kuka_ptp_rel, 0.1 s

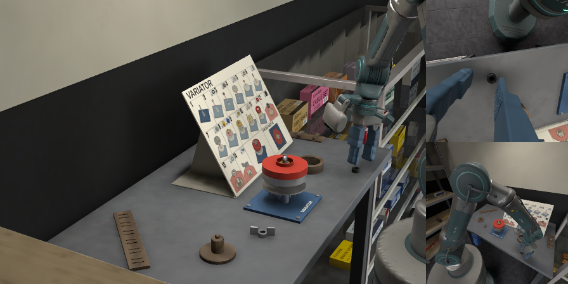R joints 35 23 118 12 43 -36, 414 -228 40, 2 15 -99, 14 98 16, 46. Torso joints 92. Base. Camera -420 1112 719, 67 -64 -38, -70 -72 -1

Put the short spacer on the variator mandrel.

PTP_REL {A1 -0.18, A2 0.23, A3 0.33, A4 0.13, A5 -0.50, A6 0.02}
GRIP(25.5)
